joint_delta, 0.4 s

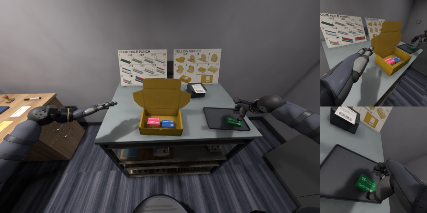R joints 42 78 -48 104 53 -61 51, 531 -470 929, 0 0 -100, 93 -36 0, 60, tips 15 9 125, 21 84 126, 4 84 125, -13 85 122, -28 87 109. L joints 10 58 -3 109 106 -62 4, 467 244 996, -17 -70 -70, -92 37 -15, 29, tips 56 -104 74, 27 -143 97, 4 -154 102, -17 -145 97, -40 -123 85. Torso joints 694. Base. Head -2 44. Camera 132 -3 1409, 72 -2 -69, -3 -100 0

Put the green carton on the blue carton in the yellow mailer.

R483488448479455558536501t500500500i500500500m500500500r500500500l500500500 L499499500500500500499499t499500500i500500500m500501500r500500500l500499499 T501 B500500500
